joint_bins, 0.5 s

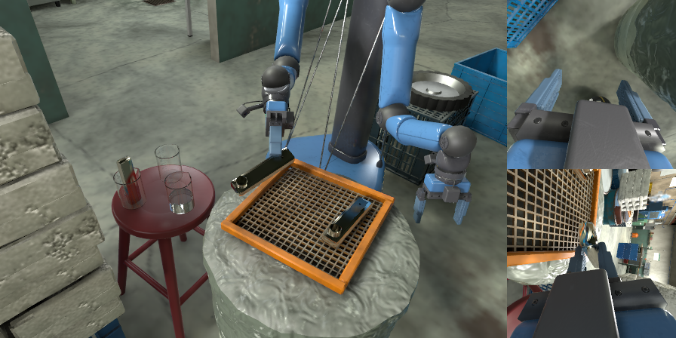R joints -40 34 82 9 -53 -100, 627 273 774, 60 66 -45, 29 34 89, 24. L joints 57 10 107 0 -107 -12, 316 586 590, 9 15 -98, 71 -70 -4, 94. Torso joints 387. Camera 1131 784 1303, -50 -59 -63, -76 65 0

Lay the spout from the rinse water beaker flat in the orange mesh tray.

117 143 103 137 119 58 3 128 128 128 128 128 128 255 128
